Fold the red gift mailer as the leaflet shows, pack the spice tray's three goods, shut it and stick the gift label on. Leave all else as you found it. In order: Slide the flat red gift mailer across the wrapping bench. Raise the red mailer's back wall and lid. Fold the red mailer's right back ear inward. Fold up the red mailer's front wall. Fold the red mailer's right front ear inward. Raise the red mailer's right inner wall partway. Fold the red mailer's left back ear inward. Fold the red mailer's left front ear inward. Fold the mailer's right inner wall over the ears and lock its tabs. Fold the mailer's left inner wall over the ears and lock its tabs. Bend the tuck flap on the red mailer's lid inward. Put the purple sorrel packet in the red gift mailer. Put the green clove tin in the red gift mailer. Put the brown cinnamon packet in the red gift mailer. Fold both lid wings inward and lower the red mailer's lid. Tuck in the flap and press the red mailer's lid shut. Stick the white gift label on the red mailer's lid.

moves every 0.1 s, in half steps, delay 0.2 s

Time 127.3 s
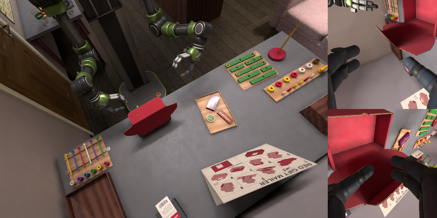C564 R415694351577563509547434558024t500479645i512520646m488520647e357680433 L499679391427526437544589486063t500540645i512460647m488459647e470677482

R362524486490506488500 L569560542512518454500
R361530508490504488500 L569560542514518454500
R360532520490504488500 L566560543514518454500
R361534525492506488500 L566560543514516454500
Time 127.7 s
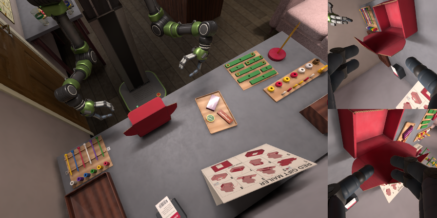C564 R396696343581558504545433559024t500479645i512520646m488520647e354680433 L510688397430547446563577486069t500544645i512458647m488457647e473676481

R363534525492506488500 L567560541513516452500
R370532524492506488500 L567562541513516452500
R380530523492504488500 L567562541513518452500
R399526521494504490500 L567562541512518454500
